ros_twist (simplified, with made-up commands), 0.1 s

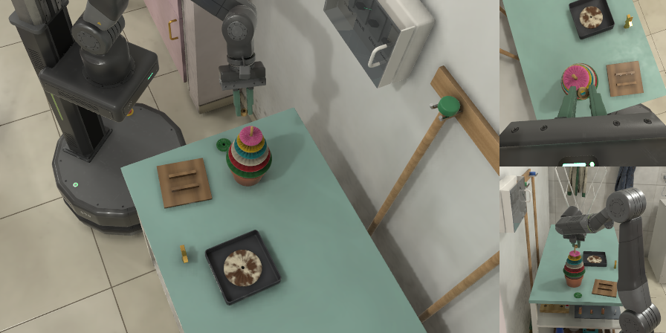R 579 -112 281, 27 -37 -89, -81 -59 0, 19. Base. Camera 887 -887 1454, -17 47 -87, 91 42 5

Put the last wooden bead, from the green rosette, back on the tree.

twist: {linear: {x: 0.086, y: -0.043, z: -0.027}, angular: {x: 0.00, y: 0.00, z: 0.00}}
gripper: {position: 0.017}
cmd_vel: {linear: {x: 0.000, y: 0.000}, angular: {z: 0.00}}
